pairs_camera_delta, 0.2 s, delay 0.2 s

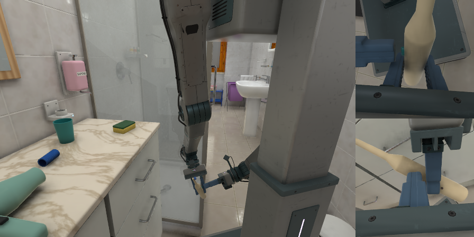R 136 323 844, -92 38 6, 14 18 97, 0. L 113 360 870, 26 94 -20, -94 29 15, 29. Camera 1183, 0 -95 -32

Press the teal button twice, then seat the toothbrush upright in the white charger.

R: position x=+10 y=-4 z=+0 grip=+1 | L: position x=+0 y=+0 z=+0 rotation rx=-0.1 ry=+0.0 rz=+0.0 grip=-10
